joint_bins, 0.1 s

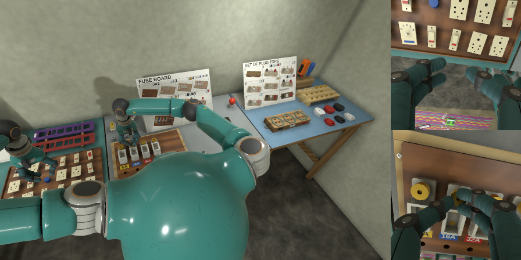R joints 91 8 -69 66 -101 91 -29, 446 118 73, 1 -1 -100, 23 -97 1, 3, tips 0 -11 146, 12 9 146, -12 9 146. L joints 73 115 -70 125 -74 77 -58, 298 436 173, 0 0 -100, 9 -100 0, 25, tips 0 22 145, 12 -21 146, -12 -21 146. Torso joints 486. Base. Camera -252 89 856, 63 -28 -72, -35 -93 6

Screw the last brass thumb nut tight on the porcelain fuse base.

127 127 130 127 126 129 173 11 128 128 128 128 128 128 128 128 128 128 128 128 128 128 128 128 51 128 128 128 128 128 128 128 128 128 128 128 128 128
